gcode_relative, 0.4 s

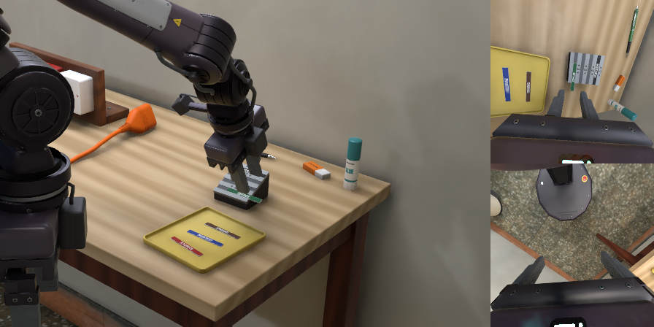R 303 48 185, 0 0 -100, 0 100 0, 110. L 570 563 72, 28 32 -90, 59 69 43, 30. Camera 398 -514 592, 14 90 -41, 99 -13 5

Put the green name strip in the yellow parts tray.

T1 G91 G1 X0.2 Y0.1 Z-26.0
T2 G91 G1 X0.1 Y0.1 Z-0.3
